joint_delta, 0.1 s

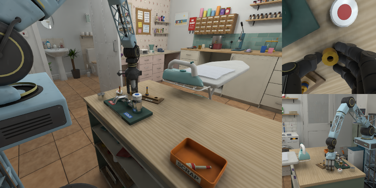R joints -19 44 4 108 -5 28 -32, 643 242 26, 0 0 -100, 52 85 0, 34, tips 0 -28 175, 30 21 177, 0 30 179, -30 22 176. Torso joints 477. Camera 129 -455 386, 59 70 -40, 76 -65 -1

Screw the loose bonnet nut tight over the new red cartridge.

R516474521510474516445485t500509498i500499500m500489497r500498500
